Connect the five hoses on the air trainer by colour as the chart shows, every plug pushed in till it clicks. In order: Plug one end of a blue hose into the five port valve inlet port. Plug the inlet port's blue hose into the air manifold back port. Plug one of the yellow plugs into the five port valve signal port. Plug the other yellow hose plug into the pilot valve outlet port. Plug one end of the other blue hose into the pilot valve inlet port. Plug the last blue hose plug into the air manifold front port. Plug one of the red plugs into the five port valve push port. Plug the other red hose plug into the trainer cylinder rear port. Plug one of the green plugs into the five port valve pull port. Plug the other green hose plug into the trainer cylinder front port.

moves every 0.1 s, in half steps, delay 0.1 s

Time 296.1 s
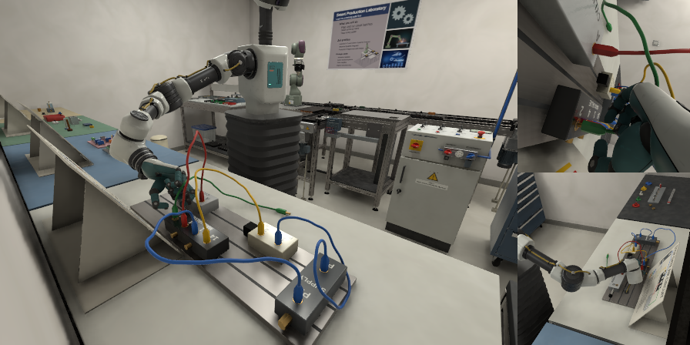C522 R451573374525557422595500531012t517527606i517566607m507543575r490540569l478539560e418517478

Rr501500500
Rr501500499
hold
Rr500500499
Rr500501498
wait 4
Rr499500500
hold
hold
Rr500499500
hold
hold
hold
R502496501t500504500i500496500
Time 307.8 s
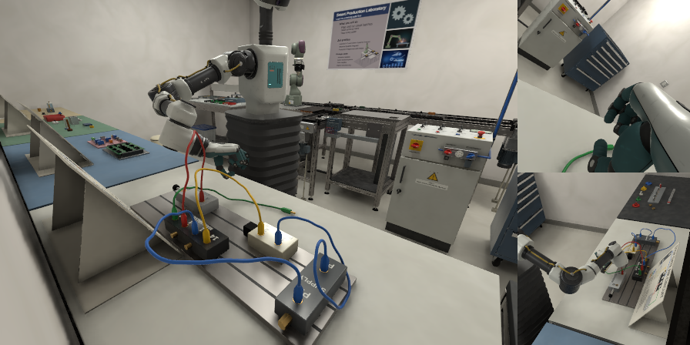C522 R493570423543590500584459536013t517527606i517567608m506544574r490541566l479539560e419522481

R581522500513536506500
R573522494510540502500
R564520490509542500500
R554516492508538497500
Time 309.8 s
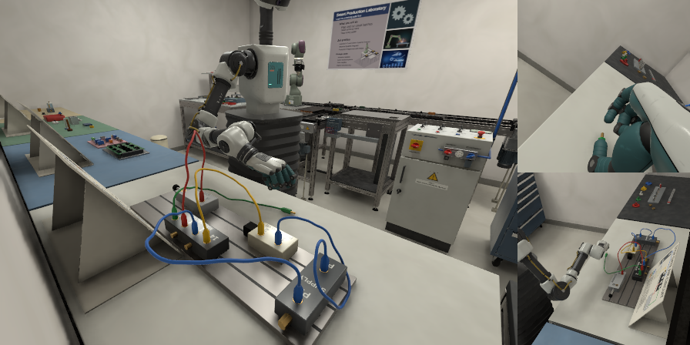C522 R522580411538592488572463441013t517527606i517567608m506544574r490541566l479539560e445556498

R497502492512540499500
R496502494512540497500
R494500495512538497500
R492498494511538496500
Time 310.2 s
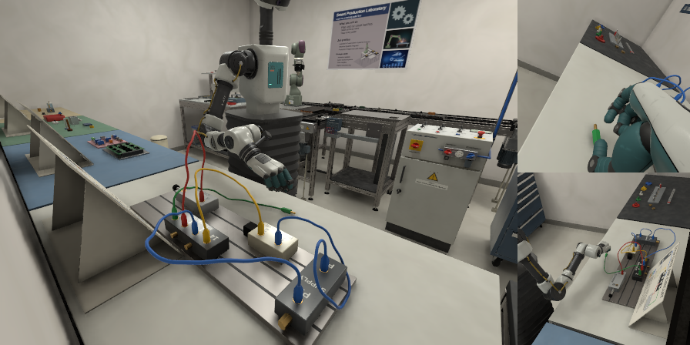C522 R521581409536592486552468421013t517527606i517567608m506544574r490541566l479539560e451561503

R491496496511538496500
R491498496511540494500
R493498497511538494500
R493500497511538494500
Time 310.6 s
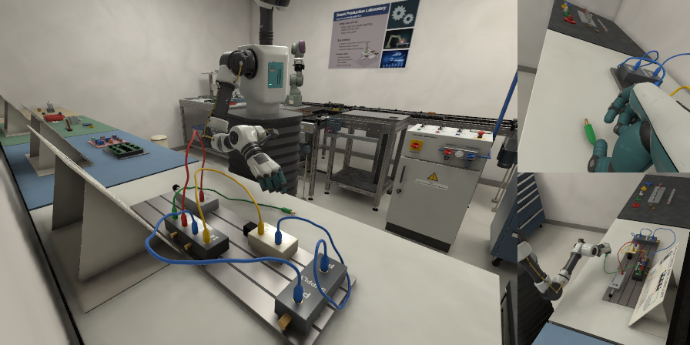C522 R519580408536592484528473408013t517527606i517567608m506544574r490541566l479539560e457564506

R492498498514538493500
R490498498514538493500
R490498498512538492500
R491500500512536492500
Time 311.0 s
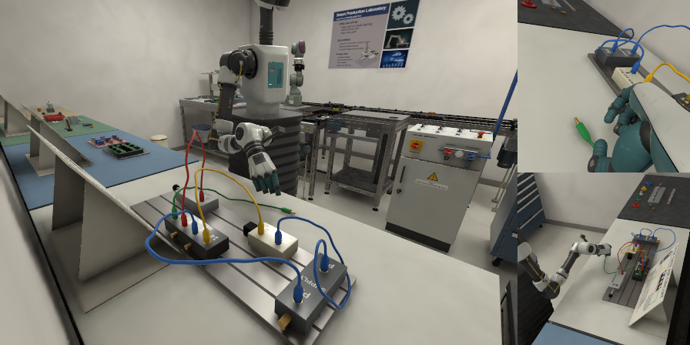C522 R517581407536592483501482402013t517527606i517567608m506544574r490541566l479539560e464566508

R493500501512536492500
R491500500512538492500
R493500501512538492500
R493500501512534492500
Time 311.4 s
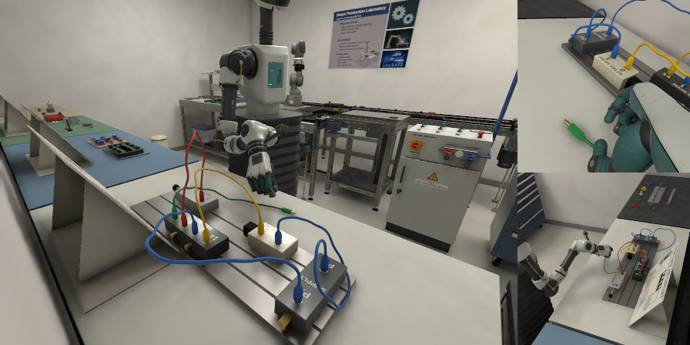C522 R515581407537591482475491404013t517527606i517567608m506544574r490541566l479539560e470567508

R495500502510528493500
R497498503506518496500
hold
R501496503502502501500
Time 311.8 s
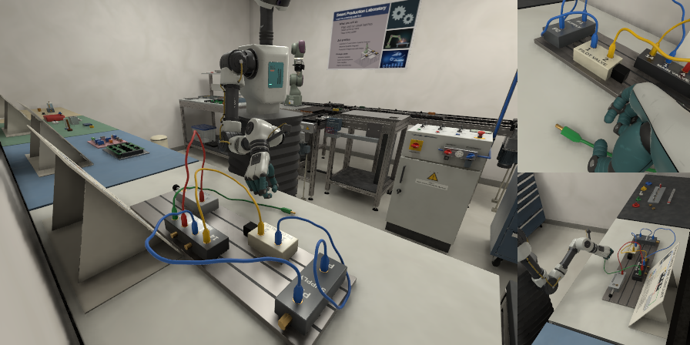C522 R514582407538591481459498409013t517527606i517567608m506544574r490541566l479539560e473567508

hold
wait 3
R502498501
R500498500
hold
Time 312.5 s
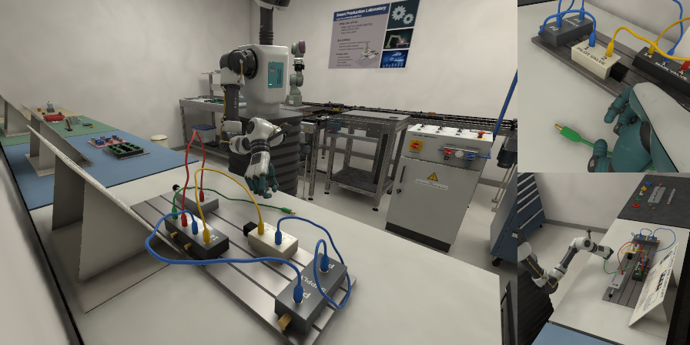C522 R514582407537591481459498409013t517527606i517567608m506544574r490541566l479539560e473567508

hold
hold
R518512495500502500500
R535526490500504500500
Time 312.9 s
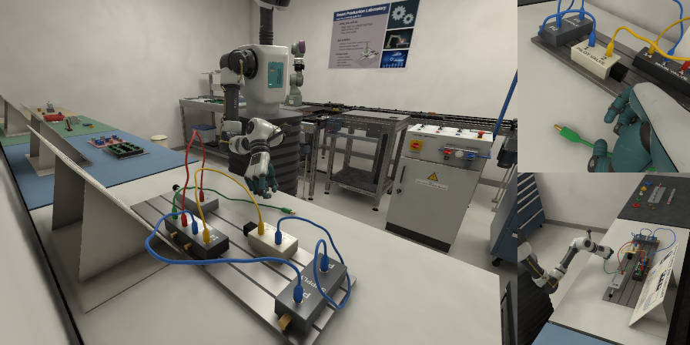C522 R513582407537591481459498409013t517527606i517567608m506544574r490541566l479539560e474567508

R545534488500506500500
R543532489500510500500
R533530491498512499500
R521528497498512499500
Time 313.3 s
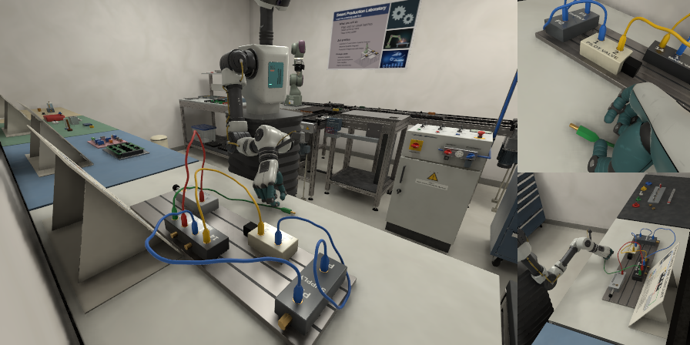C522 R522589404537591480454499411013t517527606i517567608m506544574r490541566l479539560e485566508

R509522500498510499500
R502516501500508500500
R500512500
R501508503
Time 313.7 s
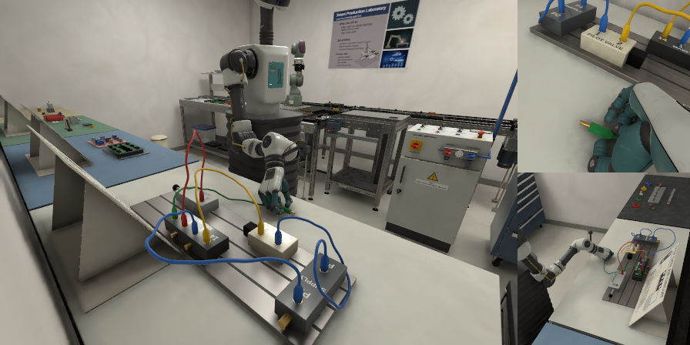C522 R523594403535591477448498414013t517527606i517567608m506544574r490541566l479539560e487566509

hold
hold
Rt499500501
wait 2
Rt500504501i501495500
R501500503
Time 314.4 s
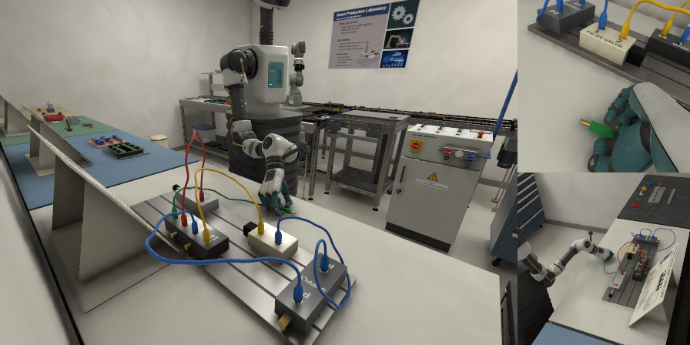C522 R523594404535591477448498414011t518529606i518565608m506544574r490541566l479539560e487566509

Ri501495500
Rt499502500i500495500
Rt499502500i500495500
Rt499502500i500495500
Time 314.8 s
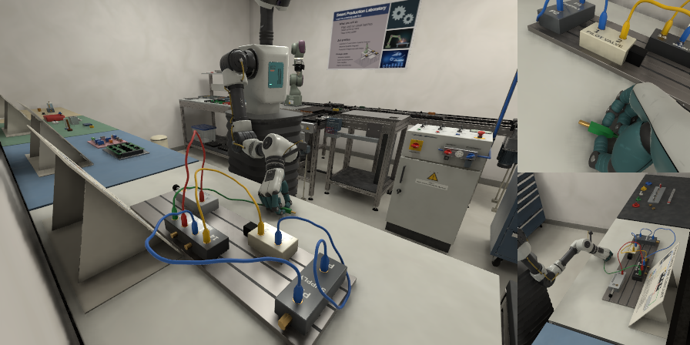C522 R523594404535591477448498414004t518532606i518559608m506544574r490541566l479539560e487566509

Rt500500499i501498498
Rt500503498i501496497m500500498r500500498l500500498
Rt500506497i501494496m500500497r500500497
Rm500500497r500500497l501500497
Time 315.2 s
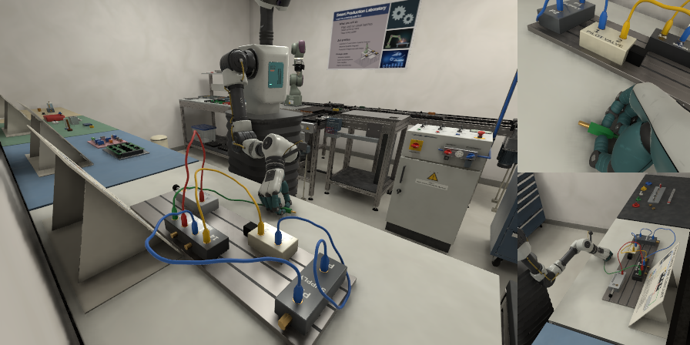C522 R523594404535591477448498414003t518533606i518558607m506544572r490541564l479539558e487566509

Rt500507497i501492497m500500497r500500497
Rm500500497r500500497l501500498
Rm500500497r500500497l500500498
Rm500500497r500500497l500500498
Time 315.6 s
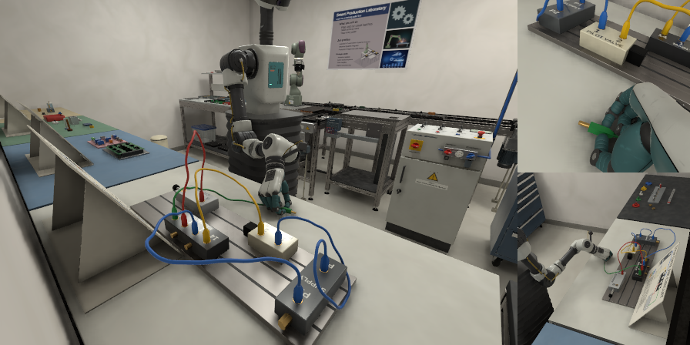C522 R523594404535591477448498414002t518534606i518558608m507544569r490540561l479539555e487566509

hold
R501494503t500509496i502490495m500500497r500501497l500501498
R497470505t502517491i504483489r500501498
R492444507500498500500t502521487i505480485m500501498
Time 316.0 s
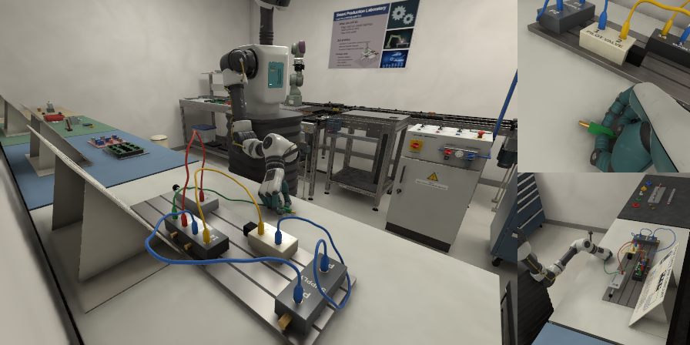C522 R523593404535591477448499414001t518534606i518557608m507544565r490541558l479540553e487566509

R487434499496488500500t502517490i504484489m500501498r500501499l500501499
R484442491493476501500t501513493i503487492m500501498r500501498l500501498
R485456484490468502500t500511494i502489493
R488464483488464501500t501511494r499501499l500501499
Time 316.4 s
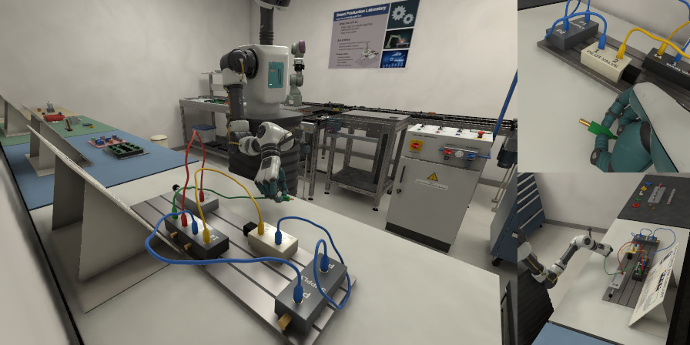C522 R520582402538590478460495408002t518534606i518557608m507545563r490542556l478541551e480566505

R493470486488462501500
R494470489487462500500
R495470491486464502500
R496470494484464501500t501512493i503487492r500501500
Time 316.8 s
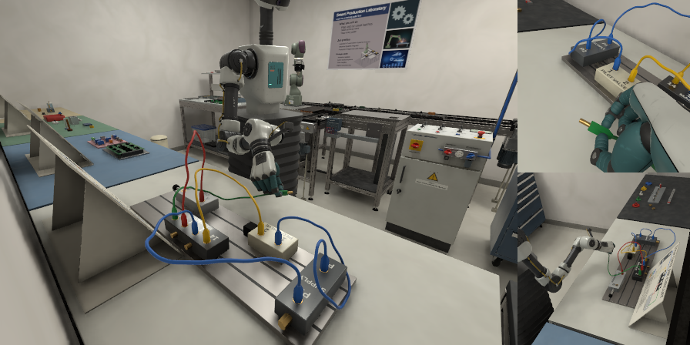C522 R519576400542589481485486402002t518534606i518557608m507545563r490542556l478542551e469564502

R498468495484464501500t501512494i503488493
R499468497484464501500i503487492
R500466500483466503500t501515492i503485490
R500470504483466503500t502517490i504483488
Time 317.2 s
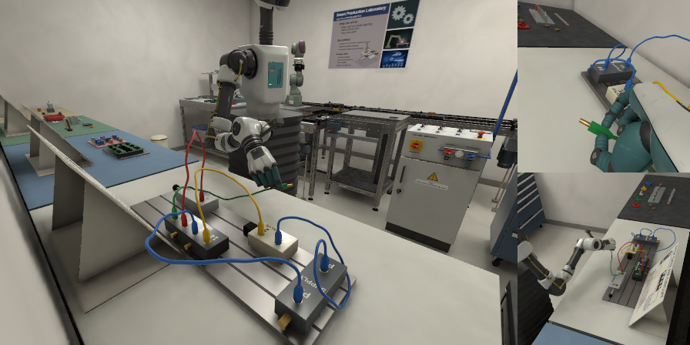C522 R518570399545587482510475404002t518534606i518557608m507545563r490543556l478542551e457561498

R503472508482466505500t502520488i505481486
R502474510482466505500t501517490i503483488
R504476511480466506500
R501480512479468508500t501512493i503487492m500500499r500501499
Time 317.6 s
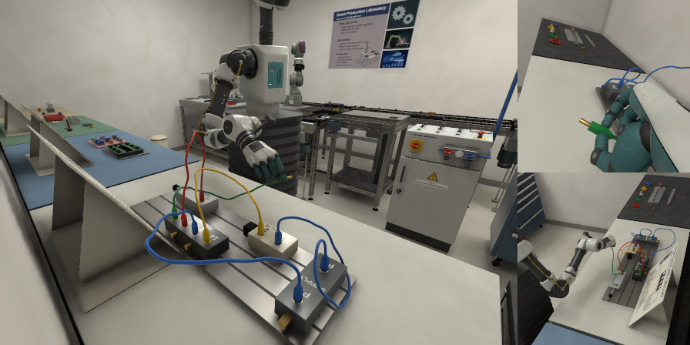C522 R519566400546587481533464413002t518535606i519557608m507545563r490543556l478542551e447557495

R500482513479468508500t501510495i502488493r500500499
R500484513479468508500
R502488514478470510500t501512494i503487492
R500492513475472511500t501511495i503489493m500500501
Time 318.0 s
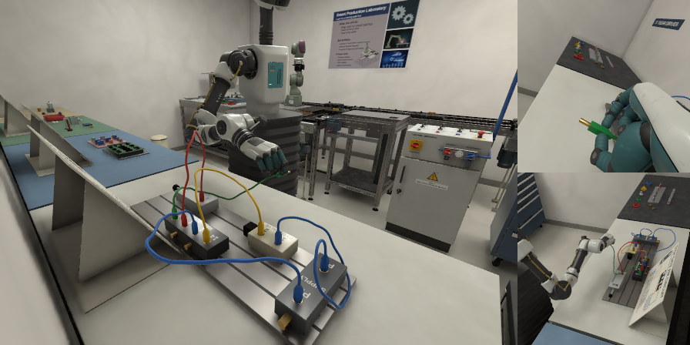C522 R519563402545587478553454428002t519534606i518557608m507545562r490543555l478542550e440552494

R499494513474474512500
R499496513474474512500t500511494i500488492
R499498511473474512500
R496502509473476512500t503512493
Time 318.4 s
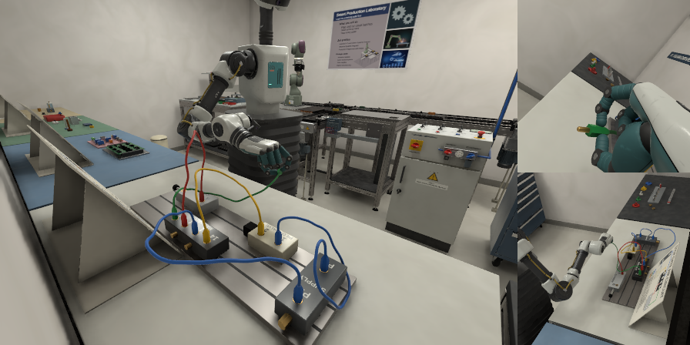C522 R518563404542586470568448448001t517534607i525555607m507545563r490543555l478542550e434548493

R497504507478482510500
R497502505481486507500
R500500504489492504500
hold
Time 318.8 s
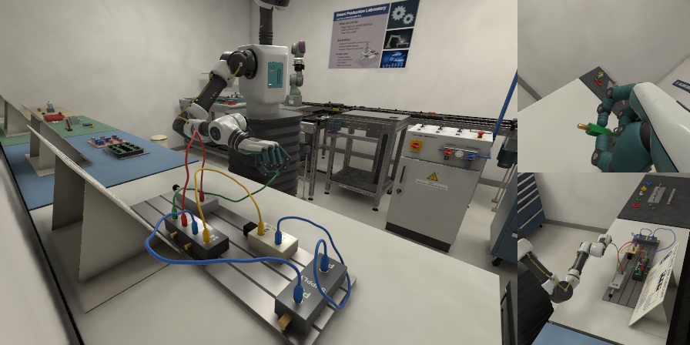C522 R517564405541583463576446463001t517534607i525556607m507545563r490543555l478542550e431546494

hold
Rt504512493i496489493 B499500499
B494498489
B484495472
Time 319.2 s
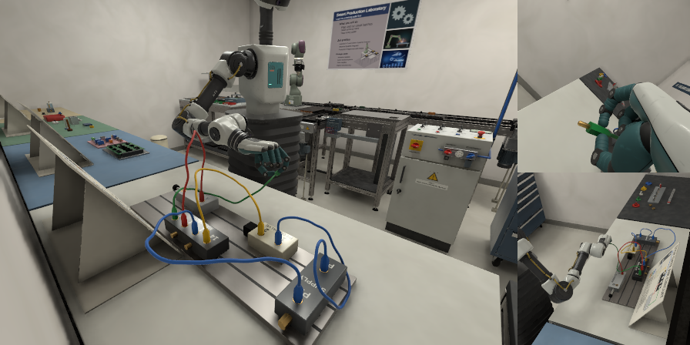C522 R515564405540584463575447462002t519534606i521557608m507545563r490543555l478542550e429546495

Rt503512493i500489493 B474492455
B469491446
Ri502490494 B467491444
B471492451
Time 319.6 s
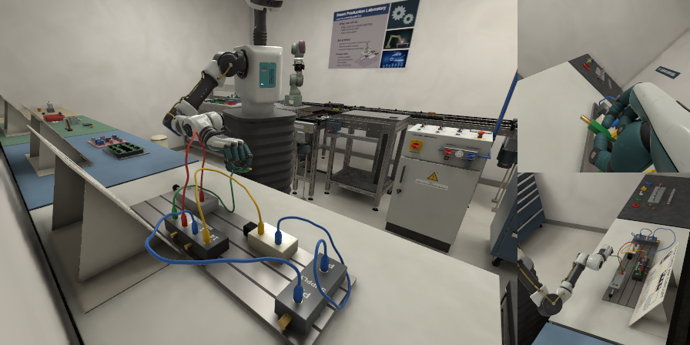C522 R482564415535583457569446451002t520534606i519557608m507545563r490543555l478542550e411545517

B480494465
B491497484
R512504488501500503500
hold
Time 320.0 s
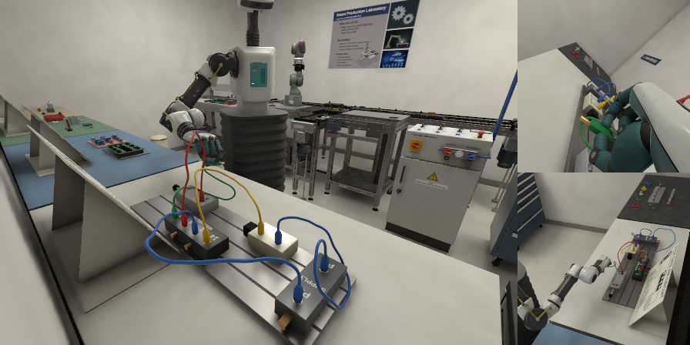C522 R470564421532583455566446447002t520534606i519557608m507545563r490543555l478542550e406547526

hold
hold
hold
hold
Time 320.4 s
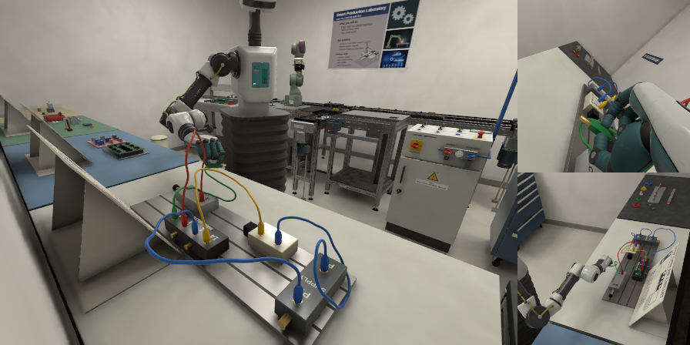C522 R470564420531583455566447447002t520534606i519557608m507545563r490543555l478542550e405546526

hold
hold
hold
hold
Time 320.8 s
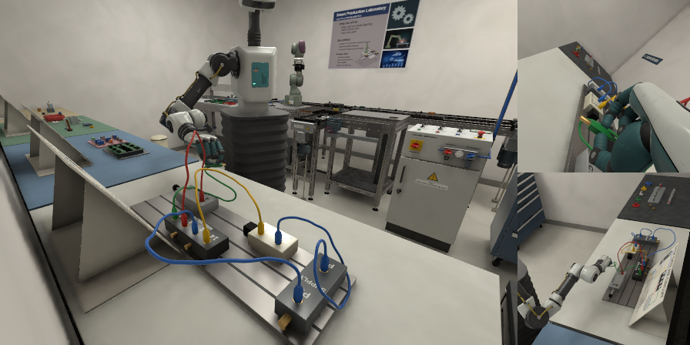C522 R470564421531584455566447447002t520534606i519557608m507545563r490543555l478542550e405546526

hold
R497500497495494506500
R493502492489488515500
R488502488485482522500
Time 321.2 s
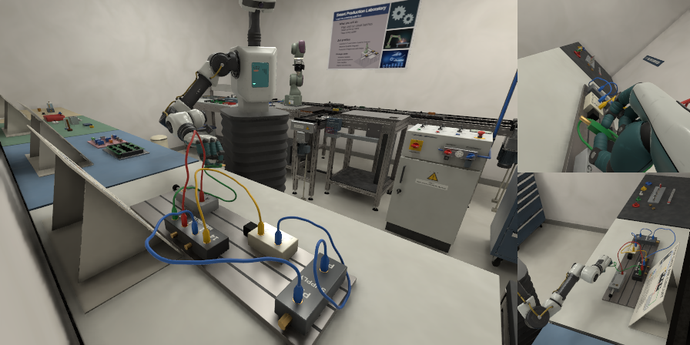C522 R469564420529583453570448451002t520534606i519557608m507545563r490543555l478542550e405545525

R484504486484478526500
R483502485482476525500
R481502489482476525500
R480498491484474526500
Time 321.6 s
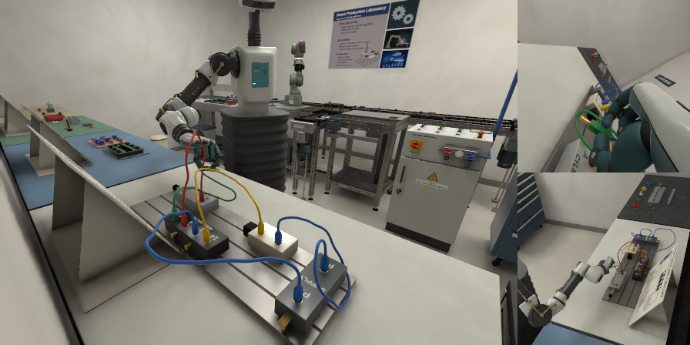C522 R465566417523582447585456469002t520534606i519557608m507545563r490543555l478542550e403541521

R477500492484474526500
R475502493486474526500
R470506493486474526500
R467506496486472526500
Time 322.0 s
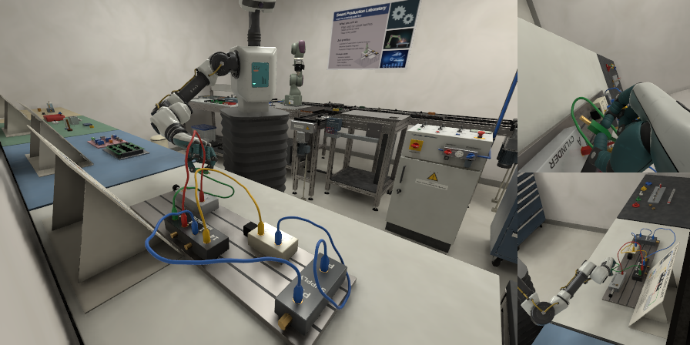C522 R459567415518580443595471489002t520534606i519557608m507545563r490543555l478542550e400536518

R466508498485472524500
R464504497485472524500
R463504498485472522500
R465500499484470521500
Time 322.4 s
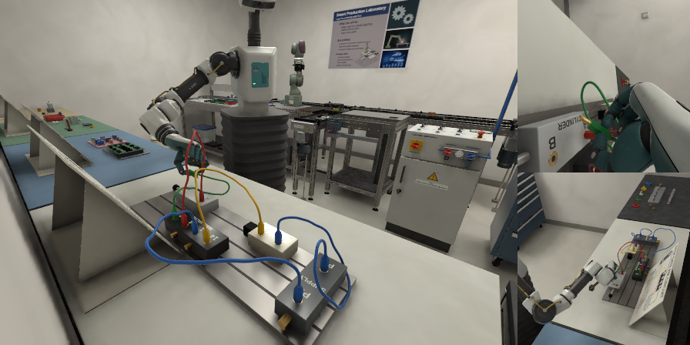C522 R452568414517576438599487511002t520534606i519557608m507545563r490543555l478542550e398532515

R469498501485470517500
R471496500487474514500
R478496501491480511500
hold
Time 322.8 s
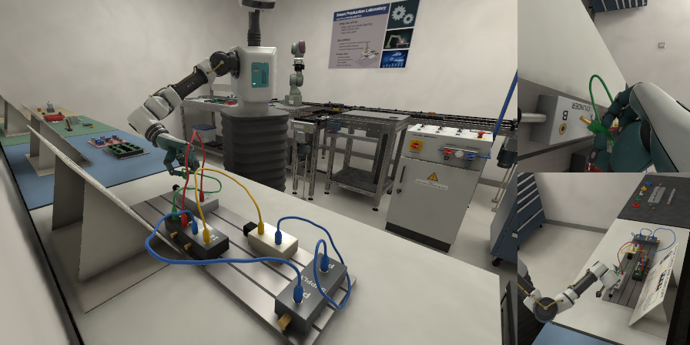C522 R446568413521572434596499529002t520534606i519557608m507545563r490543555l478542550e397528513

R499496502497496503500
hold
R501498503
hold
R502504490t501512493
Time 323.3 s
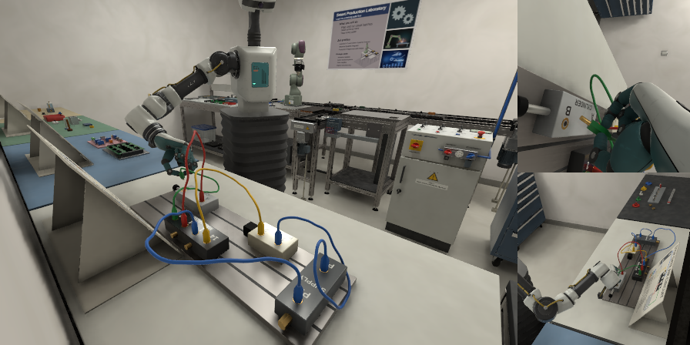C522 R445568414522572434595500531002t520534606i519557608m507545563r490543555l478542550e396528513

R509514471502502501500
R512524464
R513530471t501513492i502488493
R508526484t501513493
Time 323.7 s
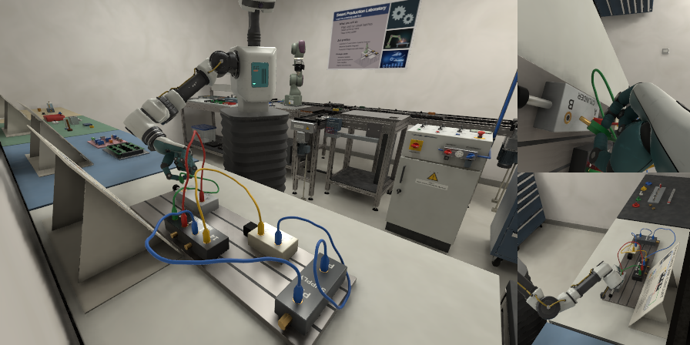C522 R446572408521572434595500530002t520534606i519557608m507545563r490543555l478542550e406535508

R504516495t501512493i502490494
R502506501
R501502503
R501502503t501513492i502488493
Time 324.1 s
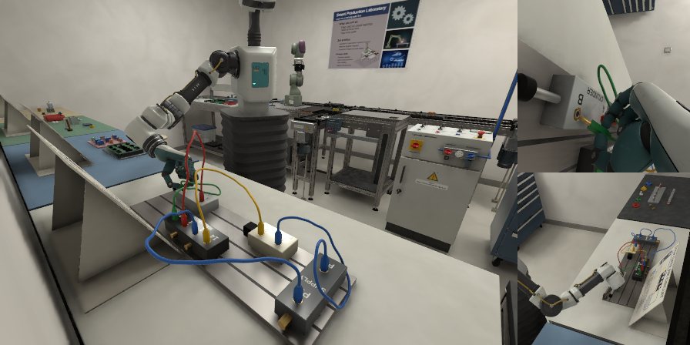C522 R447575407521572434595500530002t520534606i519557608m507545563r490543555l478542550e408537508

Rt501516490i502486491
Rt502518488i503484489
Rt502521487i502481487
Rt503523485i504479485
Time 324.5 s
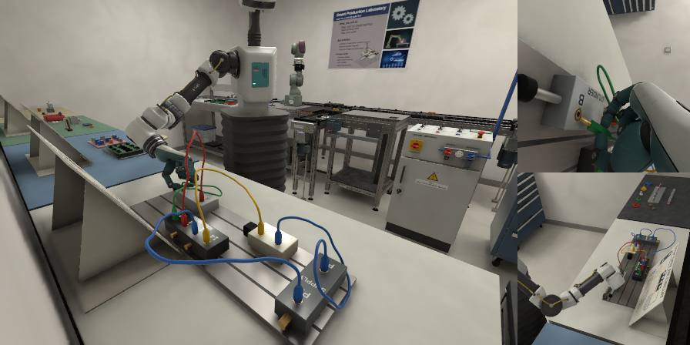C522 R447576407521572434595500530002t519534606i519557608m507545563r490543555l478542550e408537508

Rt503525482i505478483
hold
R502500505495500497500
R502502510488500497500
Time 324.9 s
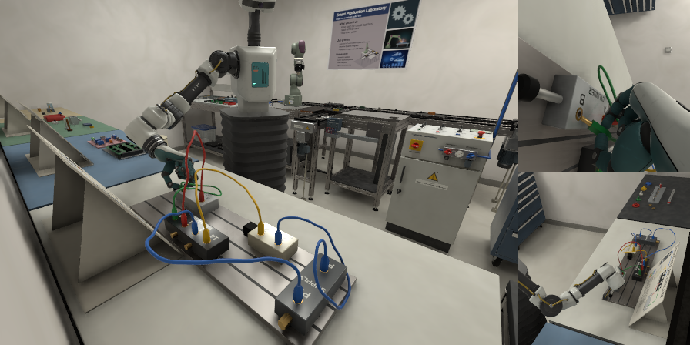C522 R447576407521572434595500530002t519534606i519557608m507545563r490543555l478542550e407537508

R500502513483500494500
R499504517483500494500
R497504516483500494500
R497506516483500494500
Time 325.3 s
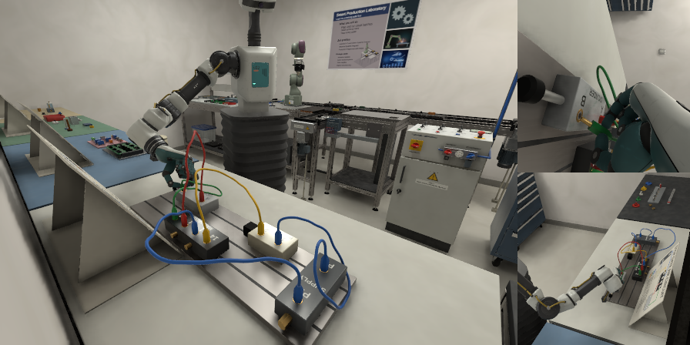C522 R447575408523564427595500530001t518535606i518557608m507545563r490543555l478542550e402535513

R499502511485500495500
R500502509493500497500
hold
hold
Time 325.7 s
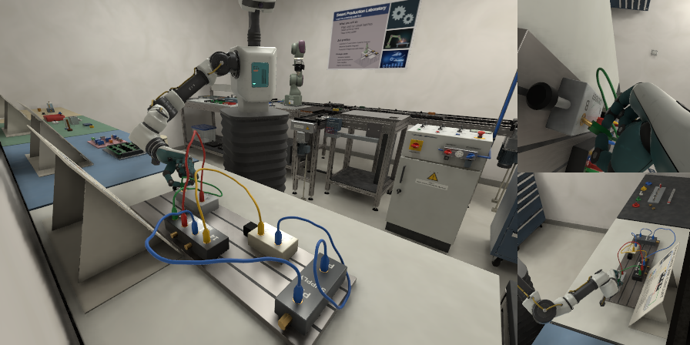C522 R446575410525557422595500530001t518535606i518557608m507545563r490543555l478542550e399533516

hold
hold
R500502504t504522484i505479485
Rt504520486i504481487
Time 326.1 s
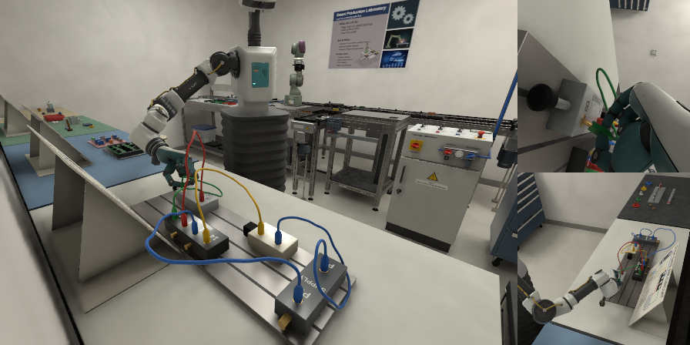C522 R446575410525558422595500530001t518535606i518557608m507545563r490543555l478542550e399533516

R499504506t504519487i504482488
R498504508t504518488i504483489
R499504511t503517488
R499504513i504484490
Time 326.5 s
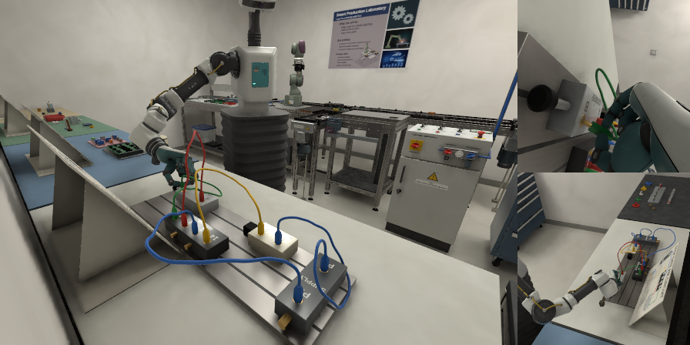C522 R446575411525557422595500530001t518535607i518557608m507545563r490543555l478542550e397532516

R498504514t503517489
R497504516
R498504519t504516490
R498504519
